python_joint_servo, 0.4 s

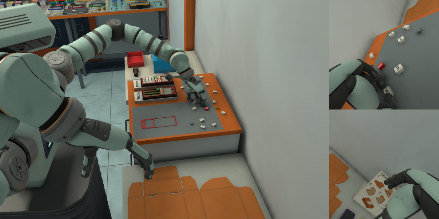R joints 27 116 28 102 149 -115 67, 364 -375 1307, 0 0 -100, 100 0 0, 81, tips 13 -10 103, 18 89 104, 3 90 105. L joints 87 77 -98 84 -65 37 143, 576 330 924, -3 -4 -100, -81 58 0, 9, tips 14 -24 91, 15 -55 91, 5 -36 62. Torso joints 241. Base. Camera 447 -695 1666, 0 80 -60, 100 -2 -4
right.servo_j([0.475, 2.019, 0.486, 1.783, 2.605, -1.998, 1.170])
right.gripper.move(0.081)
right.move_thumb(0.013, -0.010, 0.103)
right.move_index(0.018, 0.089, 0.104)
right.move_middle(0.003, 0.090, 0.105)
left.servo_j([1.526, 1.351, -1.716, 1.473, -1.138, 0.644, 2.494])
left.gripper.move(0.009)
left.move_thumb(0.014, -0.024, 0.091)
left.move_index(0.015, -0.055, 0.091)
left.move_middle(0.005, -0.036, 0.062)
torso.move(0.241)
base.move(0.000, 0.000, 0.000)

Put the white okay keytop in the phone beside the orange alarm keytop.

left.gripper.move(0.002)
left.move_thumb(0.014, -0.027, 0.090)
left.move_index(0.015, -0.048, 0.091)
left.move_middle(0.005, -0.037, 0.062)
